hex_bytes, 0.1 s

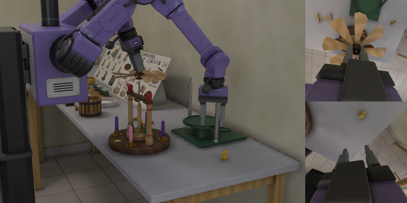R 203 419 1316, 0 100 0, 97 0 -23, 52. L -52 277 1547, 30 94 16, 47 0 -88, 23. Base. Camera 591, 0 26 97, 100 0 0

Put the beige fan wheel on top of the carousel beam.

8008008008008008007367F77FD827800800800FFD800800800
